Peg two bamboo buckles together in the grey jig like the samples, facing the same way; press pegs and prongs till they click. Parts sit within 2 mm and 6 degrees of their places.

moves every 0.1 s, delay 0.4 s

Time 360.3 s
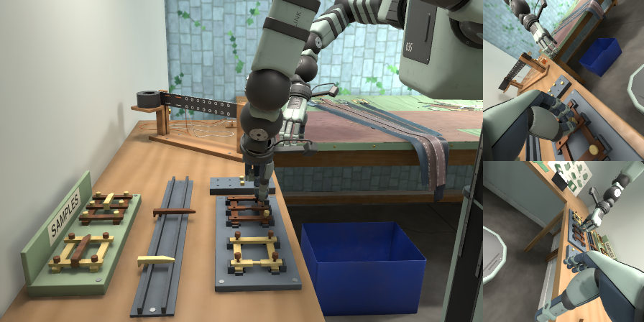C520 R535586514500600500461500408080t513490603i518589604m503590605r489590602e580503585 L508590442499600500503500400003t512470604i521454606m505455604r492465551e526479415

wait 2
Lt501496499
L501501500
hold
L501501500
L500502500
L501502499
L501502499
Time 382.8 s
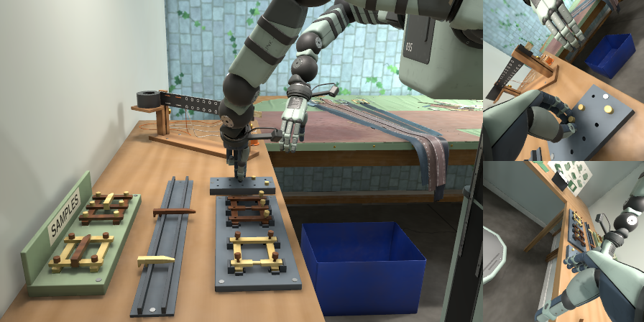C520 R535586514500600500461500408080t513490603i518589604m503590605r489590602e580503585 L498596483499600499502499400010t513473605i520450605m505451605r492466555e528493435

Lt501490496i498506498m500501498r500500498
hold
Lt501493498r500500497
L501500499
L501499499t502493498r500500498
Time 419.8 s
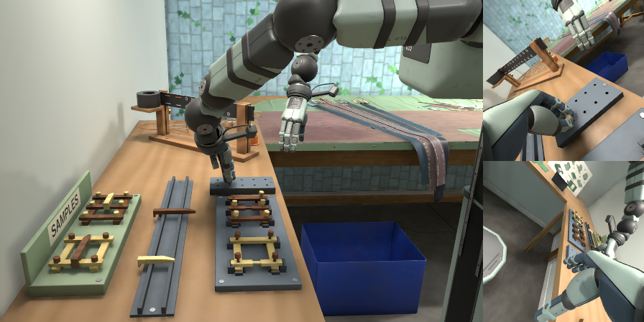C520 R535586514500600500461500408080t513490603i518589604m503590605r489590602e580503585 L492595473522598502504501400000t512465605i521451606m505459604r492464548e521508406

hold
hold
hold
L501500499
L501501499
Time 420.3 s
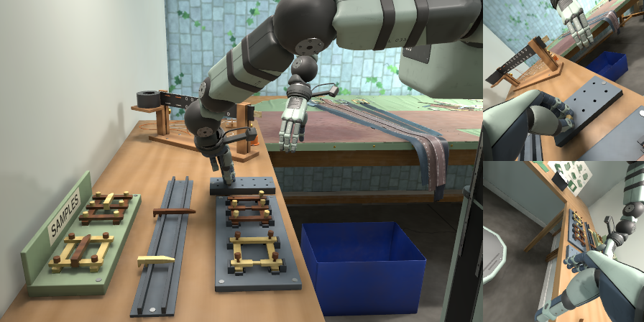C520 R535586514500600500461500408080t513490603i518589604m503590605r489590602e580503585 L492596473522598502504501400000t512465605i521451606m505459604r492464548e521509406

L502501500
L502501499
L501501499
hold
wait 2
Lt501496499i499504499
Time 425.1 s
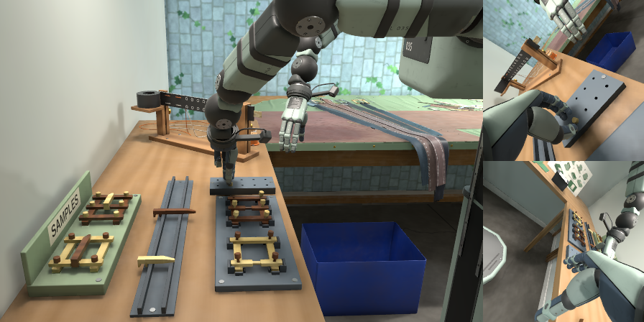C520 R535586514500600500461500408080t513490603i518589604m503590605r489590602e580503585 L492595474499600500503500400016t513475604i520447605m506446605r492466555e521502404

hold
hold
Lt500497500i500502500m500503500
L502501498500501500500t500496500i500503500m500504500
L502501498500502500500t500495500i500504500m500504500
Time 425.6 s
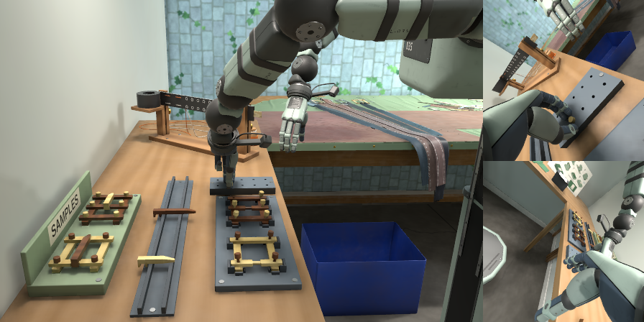C520 R535586514500600500461500408080t513490603i518589604m503590605r489590602e580503585 L492597474499600500503500400016t513475604i520447605m506447605r492466555e521504404

L501501499t500495500i500504500m500505500
Lt500494499i500504500m500505500
Lt500493499i500504500m500505500
L501501500500500500500t500493499i500504500m500505500
Lt500492499i500499500
Lt500491499
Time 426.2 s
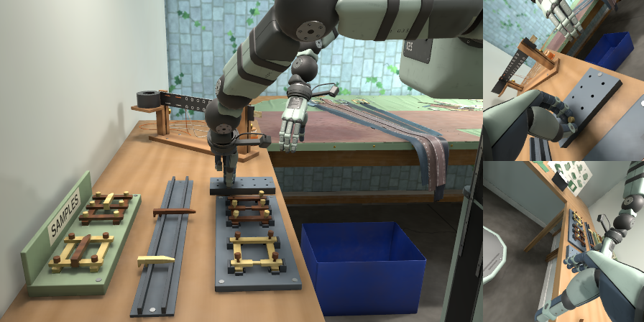C520 R535586514500600500461500408080t513490603i518589604m503590605r489590602e580503584 L492597474499600500501500400009t513473605i520451605m506452605r492466555e521504404

Lt500490499m499500500
Lt500491497i499505499m499503499
Lt501487496i499507499m499505498r500500498
L501501500i499507499
L501499500r500500497
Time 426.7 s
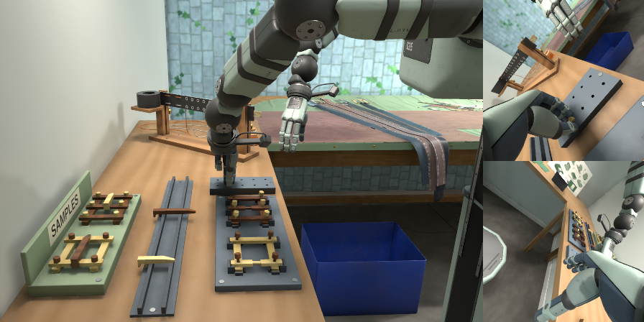C520 R535586514500600500461500408080t513490603i518589604m503590605r489590602e580503584 L492597474499600500502500400006t513472606i520451605m506457605r492466555e521504404

L501495500i498506498m500502499
L501487499t501492497r500500498
L501480498i498507497r500500498
L502477497r500500498
L503479491
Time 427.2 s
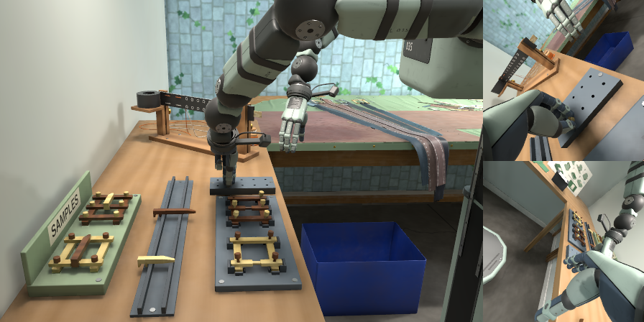C520 R535586515500600500461500408080t513490603i518589604m503590605r489590602e580503585 L492597474499600500501500400000t512468605i521453606m505461604r492466552e521504404

L503484479
L503491468500499500500m500501500r500499499
L504499462
L504505463500499500500
L504508469
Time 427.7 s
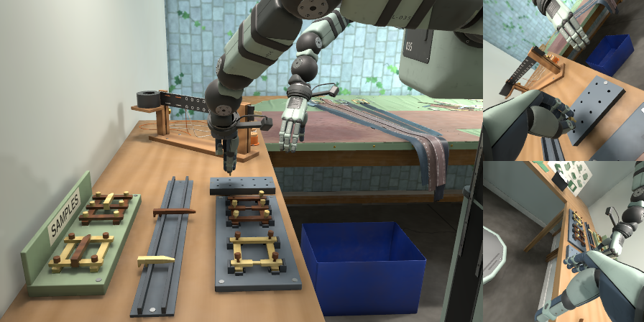C520 R535586515500600500461500408080t513490603i518589604m503590605r489590602e580503585 L492587472499600500502500400000t512468605i521453606m505461604r492466550e522496401

L503509478
L502508488
L501505494
L501502498
hold
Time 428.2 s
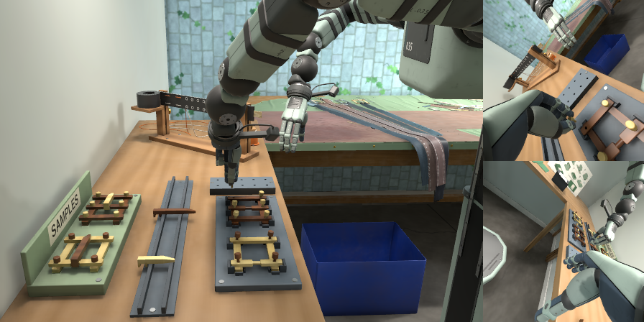C520 R535586514500600500461500408080t513490603i518589604m503590605r489590602e580503585 L494588454499600500503500400000t512468605i521453606m505461604r492465549e524493388

hold
hold
L501499499
Lt502492498m500502499r500499499
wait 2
L502500499t501490497i499506498m500501500
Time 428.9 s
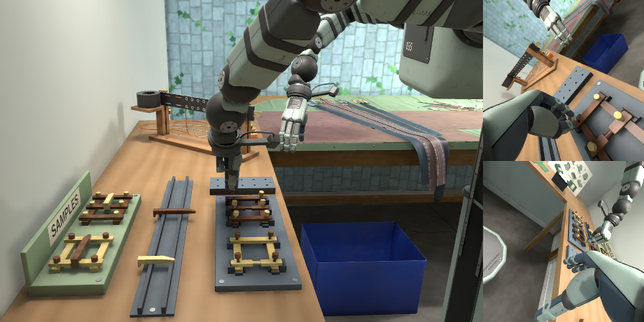C520 R535586514500600500461500408080t513490603i518589604m503590605r489590602e580503585 L494590452499600500503500400000t512468605i521453606m505461604r492465549e525494387

L503502499
L503503499
L502503499
hold
L501502499
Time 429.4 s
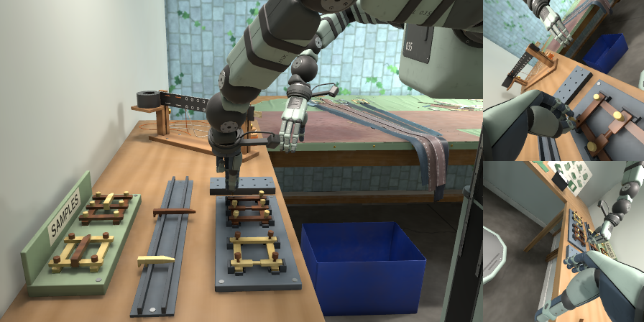C520 R535586514500600500461500408080t513490603i518589604m503590605r489590602e580503585 L494590452499600500503500400000t513468605i521453606m505462604r492464548e525494386

L501502499
hold
L501501499
hold
hold
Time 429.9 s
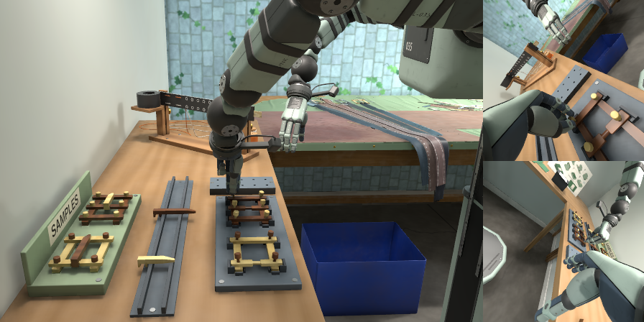C520 R535586514500600500461500408080t513490603i518589604m503590605r489590602e580503585 L494592452499600500503500400000t513468605i521453606m505461604r492464548e525495387

hold
Lt501488495i497508497m500502498
L502500498t502483494i497510497m499504497
Lt502483493i497510496m499505497r500500499
L501500498
L501501498
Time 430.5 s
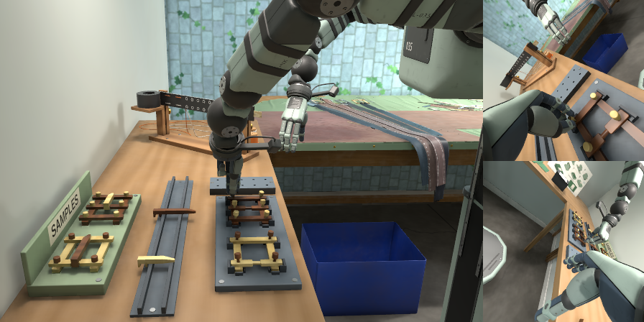C520 R535586514500600500461500408080t513490603i518589604m503590605r489590602e580503585 L494592452499600500503500400000t513468605i521453606m505461604r492464548e525496387

hold
Lt502488495m500503498
Lt502486495m500504498
Lt501491497i497508498m501502499
hold
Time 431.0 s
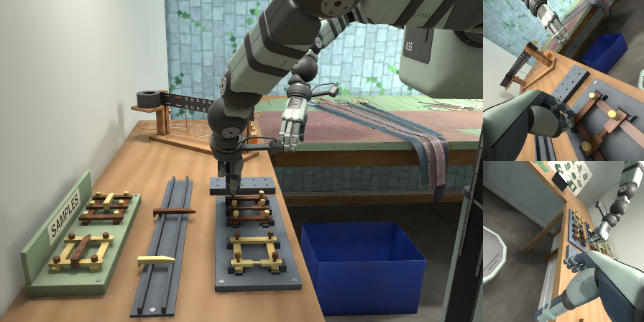C520 R535586514500600500461500408080t513490603i518589604m503590605r489590602e580503585 L495592452499600500503500400000t512465604i522452606m504462604r492464547e525496386

Lt500493497i498505498r500499500
L501499499t500490496i499506497m500503498
L501499499t500489495i499507497m499504497
Lt500488495i498507497
hold
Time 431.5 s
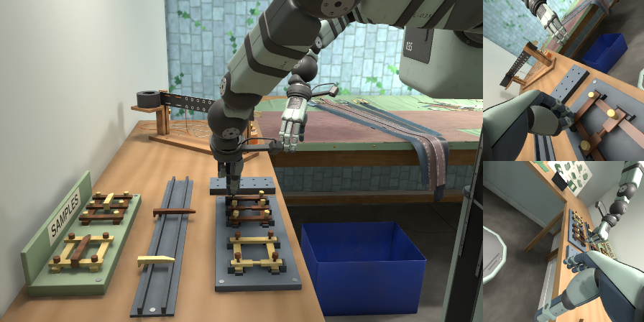C520 R535586514500600500461500408080t513490603i518589604m503590605r489590602e580503585 L495593452499600500503500400000t514462603i520456605m505461604r492464547e525496386

Lt501491497i498506498m500503499
Lt500498499i500503499m501500500r500500498
Lt500501500i500502499m501499501r500501500
Lm500499501r500501502
Lr500501503
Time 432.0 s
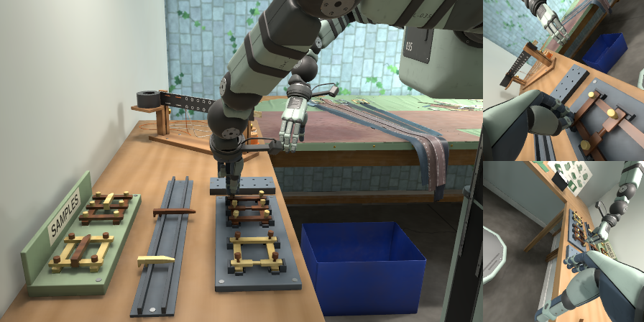C520 R535586514500600500461500408080t513490603i518589604m503590605r489590602e580503585 L495593451499600500503500400000t513461603i519456605m504462603r492463547e525496386

Lt499499499i499501500m499499500r500501503
hold
hold
Li500502499r500500501
L501499499
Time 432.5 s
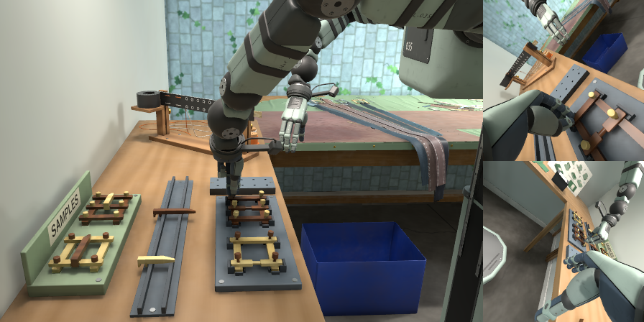C520 R535586514500600500461500408080t513490603i518589604m503590605r489590602e580503585 L495593451499600500503500400000t514463604i520456605m505460605r492465549e525496386

L501497499
L501494499
L501491499
L501489499
L501489500
L501491500i499502500
L501494499
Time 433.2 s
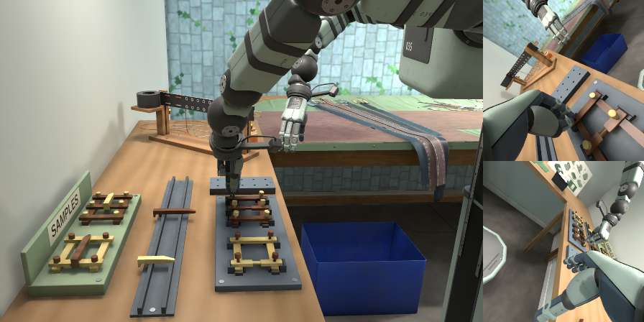C520 R535586514500600500461500408080t513490603i518589604m503590605r489590602e580503585 L495591451499600500503500400000t514463603i520456605m504460604r492465551e525495386

hold
L501499499
L501499499
hold
hold
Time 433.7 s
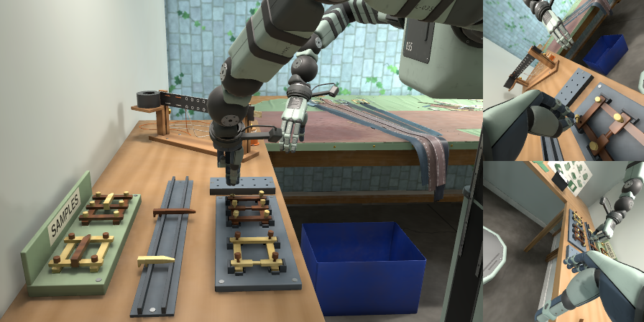C520 R535586514500600500461500408080t513490603i518589604m503590605r489590602e580503585 L495587452499600500503500400000t514463603i520456606m504460604r492465551e525492385

Lt499500500i500500499
Lt498509502i501490502m500504495
Lt499522504i500476503m499509481r500501502
Lt498538502i496464501m500506467r500501503
Lt499533500i495469498m501499466r500501504
Lt501525497i496478495m501495480
Lt501515497i495489497m501497493r500500502
Lm500498497
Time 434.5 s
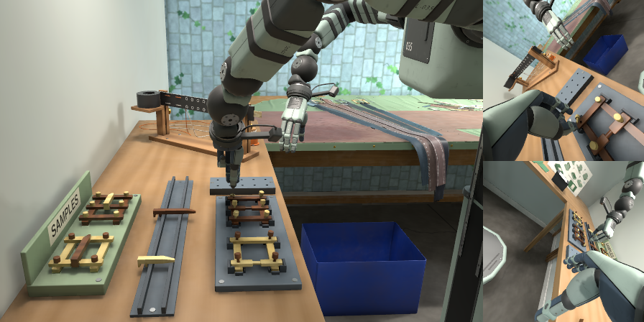C520 R535586514500600500461500408080t513490603i518589604m503590605r489590602e580503585 L495587452499600500503500400010t513477606i521440608m504468591r492466552e526491385

hold
hold
hold
hold
hold
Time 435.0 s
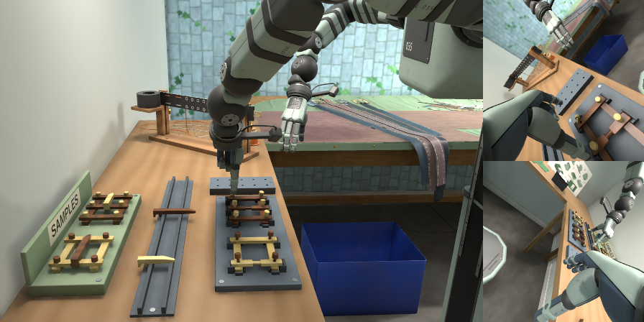C520 R535586514500600500461500408080t513490603i518589604m503590605r489590602e580503585 L495587452499600500503500400059t513509604i513412604m505464563r492466555e526491385

L501499499500499500500t500494501i500506501
L501499499499498500500t500491501i500509501
L501499500499497501500t500489501i500511501
L502500501498493502500t500489500i500511500
L501500501497488504500t500489500i500511500
L501500502496485505500t500489500i500511500
L502500502496483505500t500489500i500511500
L502500503495483505500t500489500i500511500
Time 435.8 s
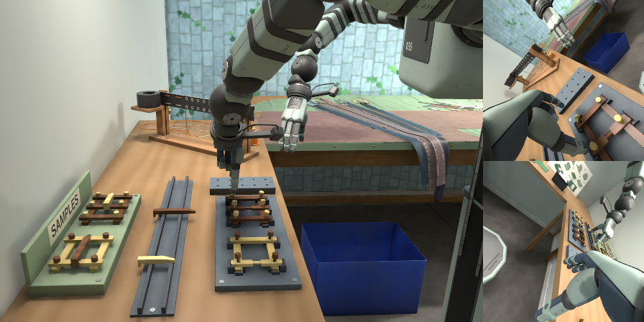C520 R535586514500600500461500408080t513490603i518589604m503590605r489590602e580503585 L495587452498600498507499400045t513500605i513422605m505463562r492466555e526491385

L501500503495483506500t500490500i500511500
L501500503495483506500t500491500i500504500
L502500502495482505500t500497500i500504500
L501500502496482505500t500497500i500503500
L501501503496483506500t500498499
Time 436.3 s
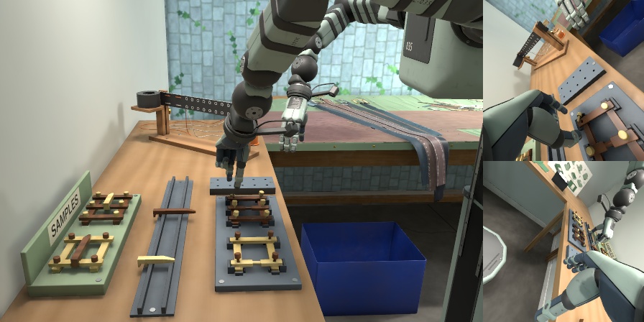C520 R535586514500600500461500408080t513490603i518589604m503590605r489590602e580503585 L495587453492599489536493407020t513484605i513439605m505463562r492466555e526489387

L502501503495483506500t500495499i500505499m500500498r500500498
L502501503495483505500t500498500i500501500m500500501r500500501
L501501502495482505500t500498500i500503500m501500500r500500499
L501501502496482505500t500502500i500499500m500500501r500500501
L501500502496482505500t500501500
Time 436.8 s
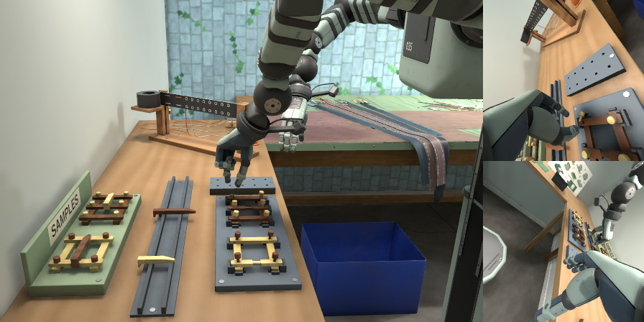C520 R535586514500600500461500408080t513490603i518589604m503590605r489590602e580503585 L494588454487596477564491424010t513477604i513445605m505463562r492466555e524487397

L501500502495482505500
L501501502495482505500
L501502503495483505500
L501502502495483505500
L501503501496484505500
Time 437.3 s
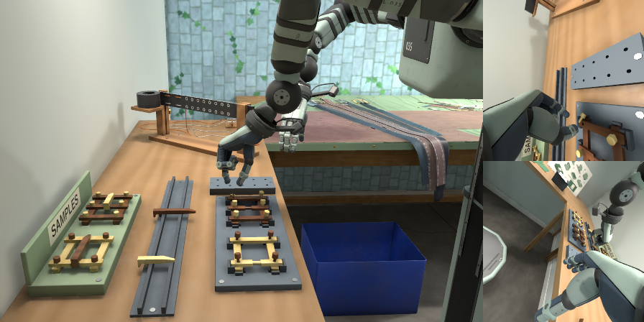C520 R535586514500600500461500408080t513490603i518589604m503590605r489590602e580503585 L494588455487593465586493449008t513476604i513447605m505463562r492466555e523489414

L501505501496487504500
L501506500497490503500
L501506499498493502500
L501504499
L501502499500499501500
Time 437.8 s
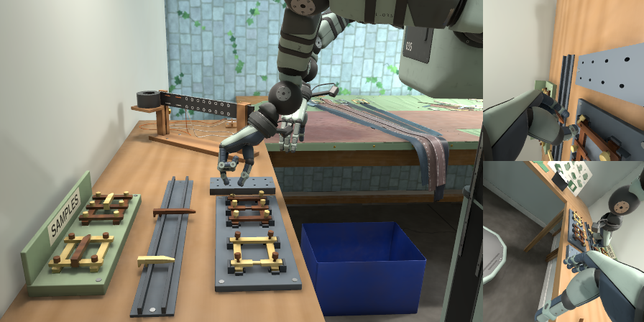C520 R535586515500600500461500408080t513490603i518589604m503590605r489590602e580503584 L494590457491589454598498478009t513476604i513446605m505463562r492466556e526496432

L501500499
hold
hold
hold
hold
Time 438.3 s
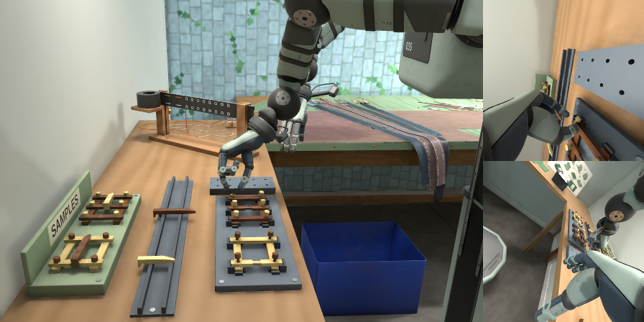C520 R535586514500600500461500408080t513490603i518589604m503590605r489590602e580503584 L494592457493587451599501487009t513476604i513446605m505463562r492466556e528501438

hold
L501500499500501500500
L501502499500504500500
L501505499500505500500
L501506499500504500500
L501507499
L501507499
L501505500
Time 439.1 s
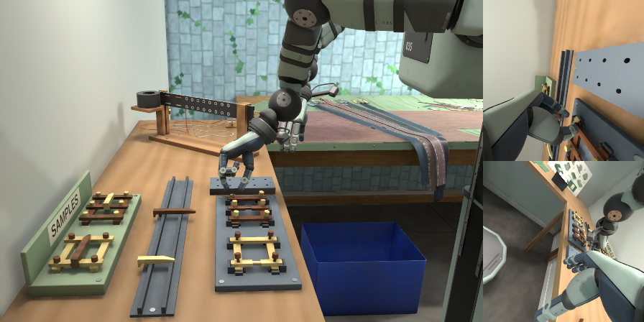C520 R535586515500600500461500408080t513490603i518589604m503590605r489590602e580503584 L494593457491587452599500483009t513476604i513446605m505463562r492466556e528501438

L501504499
Lt501500501
hold
hold
Lt499500500
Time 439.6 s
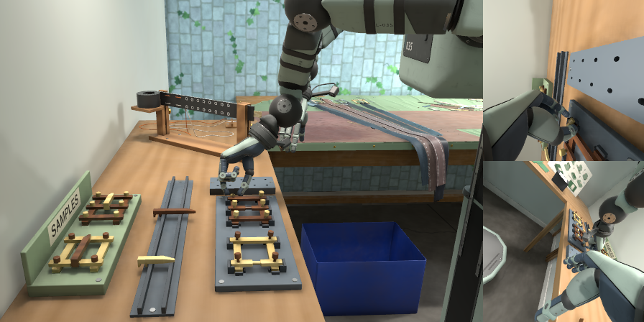C520 R535586515500600500461500408080t513490603i518589604m503590605r489590602e580503584 L494596458490587452598500481008t512476604i513446605m505463562r492466556e528502438

hold
Lt498501500
L501500498
Lt499497500i500501501
L502500498500502500500t499495500i500503501
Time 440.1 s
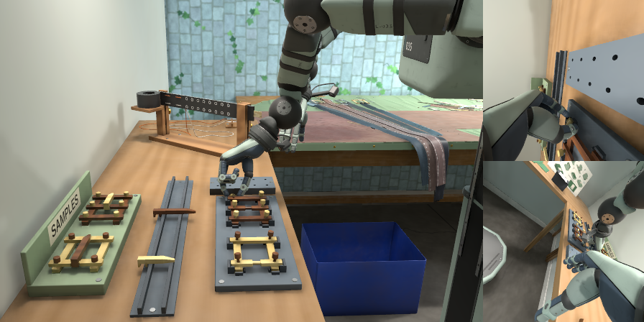C520 R535586515500600500461500408080t513490603i518589604m503590605r489590602e580503584 L494596457490587452598500481008t514475605i513446605m505463562r492466556e528503438

L501499498500502499500t499495500i500504500
L501499498t499495500i500507500
Lt499495500i500506500
Lt499499499i500502499
Lt500496498i501505497m500500499r500500499
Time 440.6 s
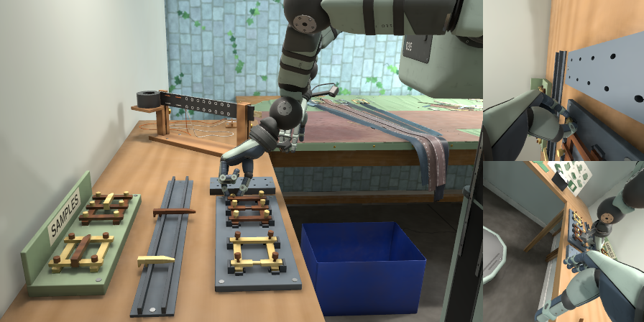C520 R535586515500600500461500408080t513490603i518589604m503590605r489590602e580503584 L494597457490587452598500479004t514472605i513448606m505463562r492466556e528503438

Li501505498m500500497r500500497
Lt500493499i501506499
Lt500493499m500500497
L501499499r500499498
hold
